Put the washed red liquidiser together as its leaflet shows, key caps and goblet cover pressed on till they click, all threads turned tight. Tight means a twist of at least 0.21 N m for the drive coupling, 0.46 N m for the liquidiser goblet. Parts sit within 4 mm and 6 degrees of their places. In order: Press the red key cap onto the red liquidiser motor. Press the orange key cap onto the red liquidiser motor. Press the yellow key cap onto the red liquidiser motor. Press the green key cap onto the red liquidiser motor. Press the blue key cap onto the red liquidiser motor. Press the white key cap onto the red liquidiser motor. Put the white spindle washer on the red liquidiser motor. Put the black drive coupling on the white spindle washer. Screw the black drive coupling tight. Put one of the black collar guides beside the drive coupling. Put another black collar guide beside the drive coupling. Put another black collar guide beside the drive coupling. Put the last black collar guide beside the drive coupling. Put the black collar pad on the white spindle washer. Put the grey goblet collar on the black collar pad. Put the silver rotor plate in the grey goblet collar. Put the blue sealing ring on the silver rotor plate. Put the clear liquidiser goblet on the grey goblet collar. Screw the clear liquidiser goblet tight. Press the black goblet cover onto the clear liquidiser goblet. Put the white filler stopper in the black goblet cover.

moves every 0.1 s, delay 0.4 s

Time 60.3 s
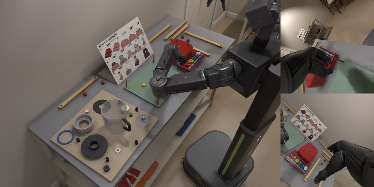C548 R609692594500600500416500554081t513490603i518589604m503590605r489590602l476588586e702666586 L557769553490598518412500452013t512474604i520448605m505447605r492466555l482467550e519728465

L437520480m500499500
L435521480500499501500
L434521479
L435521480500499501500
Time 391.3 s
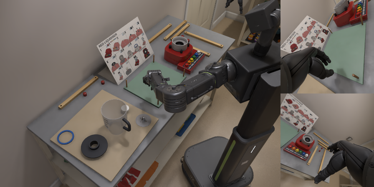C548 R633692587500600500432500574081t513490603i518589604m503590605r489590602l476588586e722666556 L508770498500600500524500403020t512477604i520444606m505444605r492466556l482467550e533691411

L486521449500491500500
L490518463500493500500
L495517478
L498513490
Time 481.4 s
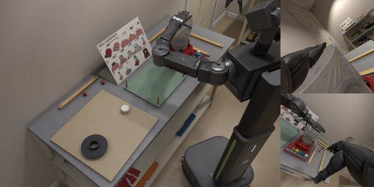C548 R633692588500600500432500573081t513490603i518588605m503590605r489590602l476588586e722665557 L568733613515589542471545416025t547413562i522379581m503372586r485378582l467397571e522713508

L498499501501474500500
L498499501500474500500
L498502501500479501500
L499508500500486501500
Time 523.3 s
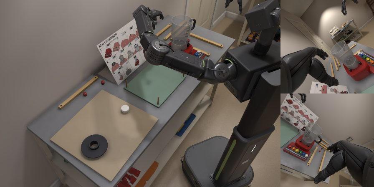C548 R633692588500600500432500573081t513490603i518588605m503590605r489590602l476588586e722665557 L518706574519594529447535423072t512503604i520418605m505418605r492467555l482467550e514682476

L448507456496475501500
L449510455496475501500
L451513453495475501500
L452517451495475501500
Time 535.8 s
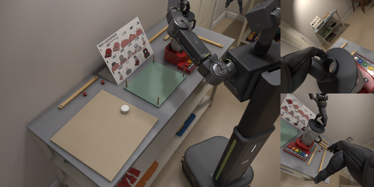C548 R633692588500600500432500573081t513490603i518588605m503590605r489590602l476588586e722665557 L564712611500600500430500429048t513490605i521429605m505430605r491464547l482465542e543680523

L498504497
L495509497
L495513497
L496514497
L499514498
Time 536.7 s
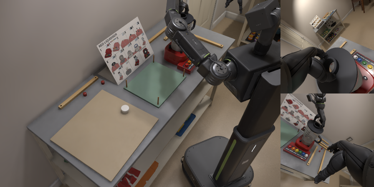C548 R633692588500600500432500573081t513490603i518588605m503590605r489590602l476588586e722665557 L563717611500600500430500429048t513490605i521429605m505430605r491464547l482465542e541682522

L500511499499500500500
L499506499
L499501499
L499496498
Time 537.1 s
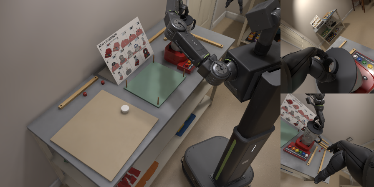C548 R634692588500600500432500573081t513490603i518588605m503590605r489590602l476588586e722665557 L563719611500600501430501429047t512490604i521429605m505430605r491464547l482465542e540683522

L500492498499499500500
L500492497500493500500
L501493497500485500500
L501493496501479500500
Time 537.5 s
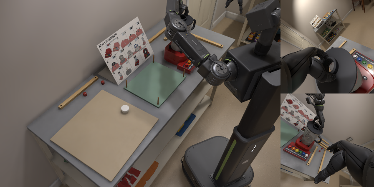C548 R633693588500600500432500573081t513490603i518588605m503590605r489590602l476588586e722666557 L563719611500600500430500429048t512490604i521429605m505430605r491464547l482465542e540683522

L501494495501476500500
L502495496501476499500e500479488
L501496497501477499500
L501497498501483499500
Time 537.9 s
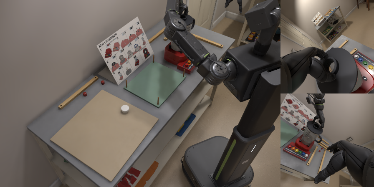C548 R633693588500600500432500573081t513490603i518588605m503590605r489590602l476588586e722666557 L563718611499600500439499420048t513490604i521429605m505430605r491464547l482465542e539680520

hold
Lt501469492i498516498
hold
L500497498500500500500
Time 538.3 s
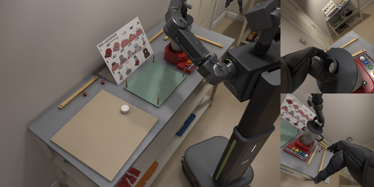C548 R633692588500600500432500573081t513490603i518588605m503590605r489590602l476588586e722665557 L563718610500600500461500408048t513490604i521429605m505430605r491464547l482465542e539674516

hold
hold
hold
L501497498500499500500
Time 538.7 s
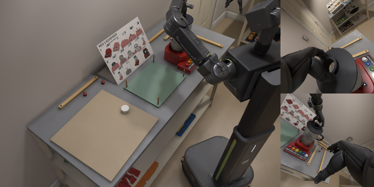C548 R633692588500600500432500573081t513490603i518588605m503590605r489590602l476588586e722665557 L563718610500600501464501407048t512490604i521429605m505430605r491464547l482465542e539673515

L501497498500498500500e505496502
hold
hold
hold
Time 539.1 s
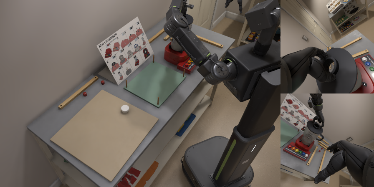C548 R633692588500600500432500573081t513490603i518588605m503590605r489590602l476588586e722665557 L563718610500600500464500407048t512490604i521429605m505430605r491464547l482465542e539673516

L501497498
L501498498
L501500498
L501501498
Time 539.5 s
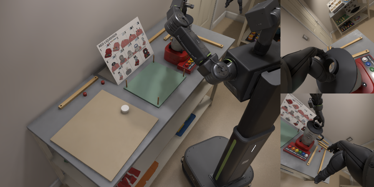C548 R633692588500600500432500573081t513490603i518588605m503590605r489590602l476588586e722665557 L563718610500600500466500406048t512490604i521429605m505430605r491464547l482465542e540672515

L501501498
hold
L500499498
hold
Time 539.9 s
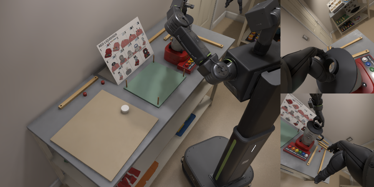C548 R633693588500600500432500573081t513490603i518588605m503590605r489590602l476588586e722665557 L563718610500600500466500406048t512490604i521429605m505430605r491464547l482465542e540672516

Lt504469492
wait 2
Lt501484498i499508500m500508499
Lt499500500i500501500m500500501
Lt499501500i500499500m500499500
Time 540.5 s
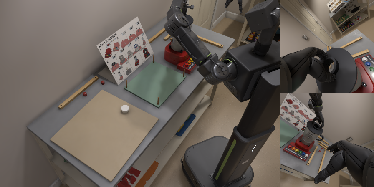C548 R633692588500600500432500573081t513490603i518588605m503590605r489590602l476588586e722665557 L563719610500600500466500406048t511490604i521429605m505430605r491464547l482465542e540672516

Lt500501500i500498500m500498500
Lt500501500i500498500m500498500
Lt500501500i500497500m500497500
Lt501509500i500493500m500493500r500500501l500501503
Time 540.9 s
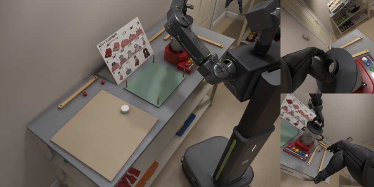C548 R633692588500600500432500573081t513490603i518588605m503590605r489590602l476588586e722665557 L563719610500600500466500406051t511492604i521428605m505429606r491464547l482465542e540672516

Lt501508500i500495500m500495500r500502505
Lt501504500i499499500m500499500l501502505
Lt501499500m500501499r500501503l500500503
Lr500500502l500500502
Lr500500502l500500501
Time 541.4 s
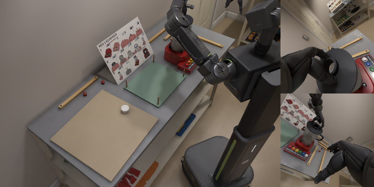C548 R633692588500600500432500573081t513490603i518588605m503590605r489590602l476588586e722665557 L563719610500600500466500406065t512499605i521422605m505422606r492465549l482466545e540672516

L500495498l500500501
L500486498r500500502l500500501
L500480498r500500502l500500501
L498477496
L492481491
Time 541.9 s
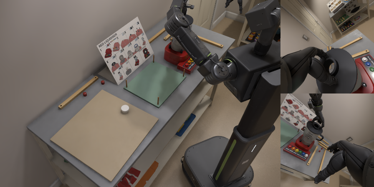C548 R633692588500600500432500573081t513490603i518588605m503590605r489590602l476588586e722665557 L563719610500600500466500406063t513499605i520423605m505423605r492466554l482466548e540672516

L481486483l501501501
L468493473500499500500
L455498463
L447502456
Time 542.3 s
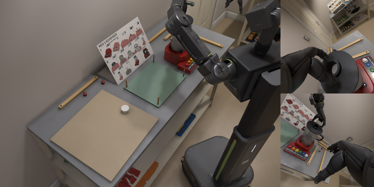C548 R633692588500600500432500573081t513490603i518588605m503590605r489590602l476588586e722665557 L563713610500600500466500406063t513499605i520423605m505423605r492466555l482466549e540671515

L444505453500499500500
L445510452
L446514452
L447519452e473517455
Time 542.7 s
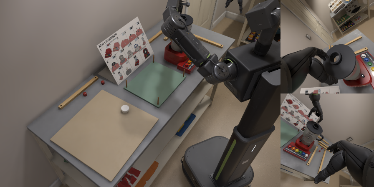C548 R633692588500600500432500573081t513490603i518588605m503590605r489590602l476588586e722665557 L551711600500600501467501406063t513499605i520423605m505423605r492466556l482467550e532670505

L449523452
L451527452
L453531452
L454534452
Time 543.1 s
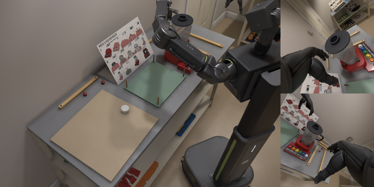C548 R633692588500600500432500573081t513490603i518588605m503590605r489590602l476588586e722665557 L535714587500600501467501405063t513499605i520423605m505423605r492466556l482467550e523673493

L457536452
L459537451499501500500e488535461
L461537450499502501500e491537460
L462537449499503501500e494538461
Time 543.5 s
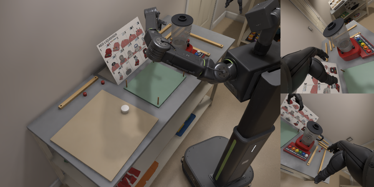C548 R633692588500600500432500573081t513490603i518588605m503590605r489590602l476588586e722665557 L517724571500600501467501405063t513499605i520423605m505423605r492466556l482467550e514682475

L464537448500503501500
L466537447499504500500
L468537446499504500500
L470537445499505500500
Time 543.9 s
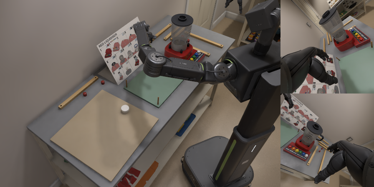C548 R633692588500600500432500573081t513490603i518588605m503590605r489590602l476588586e722666557 L503736555500600501466501406063t513499605i520423605m505423605r492466556l482467550e510694462

L472538444500505500500
L474538444500506500500
L475538443500506500500
L476538442499506501500
